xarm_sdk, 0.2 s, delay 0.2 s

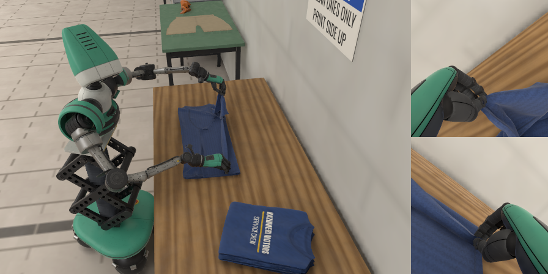R 692 -129 827, 52 13 -85, 83 19 53, 0, tips 14 46 122, 16 59 126, 3 55 125, -13 50 122, -28 52 109. L 640 378 960, 22 6 -97, -95 -22 -23, 0, tips 20 -53 120, 22 -61 127, 5 -46 121, -12 -49 122, -28 -51 109. Base. Camera 767 -1465 2019, -10 80 -60, 99 10 -3
right.set_servo_cartesian([692.0, -129.5, 826.5, 147.9, -0.5, 103.1])
right.set_gripper_position(0)
right.move_thumb(13.9, 45.5, 121.6)
right.move_index(16.4, 59.1, 125.7)
right.move_middle(3.2, 55.4, 124.9)
right.move_ring(-12.6, 50.1, 122.0)
right.move_little(-27.8, 52.4, 109.2)
left.set_servo_cartesian([640.1, 377.6, 960.5, -166.8, 0.3, -77.1])
left.set_gripper_position(0)
left.move_thumb(20.4, -52.7, 119.6)
left.move_index(22.3, -61.4, 127.0)
left.move_middle(4.9, -46.3, 121.3)
left.move_ring(-12.4, -49.5, 121.6)
left.move_little(-27.7, -51.2, 109.4)
base.move(0.0, 0.0, 0.0)

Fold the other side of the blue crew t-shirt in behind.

right.set_servo_cartesian([691.7, -129.4, 826.4, 147.9, -0.5, 103.0])
right.move_thumb(19.3, 73.1, 106.3)
right.move_index(20.0, 35.9, 115.6)
right.move_middle(4.6, 46.4, 120.7)
right.move_ring(-12.6, 50.0, 122.0)
right.move_little(-27.7, 52.4, 109.2)
left.set_servo_cartesian([566.0, 359.6, 936.2, -162.8, 0.1, -77.3])
left.move_thumb(19.6, -73.9, 105.8)
left.move_index(19.3, -35.1, 115.5)
left.move_middle(5.0, -44.3, 120.3)
left.move_little(-27.6, -51.2, 109.4)
base.move(0.1, 0.0, 0.0)
